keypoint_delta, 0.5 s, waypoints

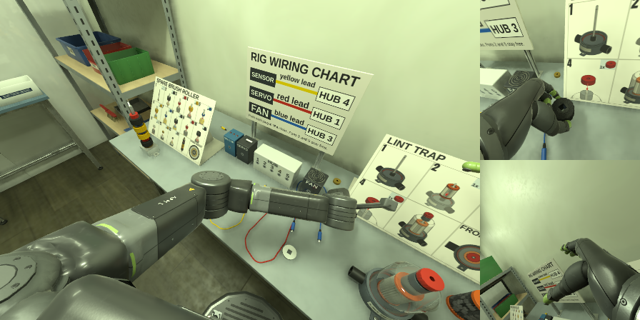R 407 194 232, -71 0 70, 65 -39 66, 96, tips 15 -12 123, 21 106 124, 4 106 125, -13 107 122, -28 104 102. L 349 550 296, 47 88 -8, -16 0 -99, 31, tips 15 -14 125, 15 -76 125, 7 -45 63, -10 -42 57, -22 -41 52. Base. Head 17 46. Camera 631, 0 72 70, 100 0 0

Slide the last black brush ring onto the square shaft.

R500500500500500501500500500t500500500 L445458521503500514498500484t500487499i501513498m500500500r501500500l500500500 B500500500
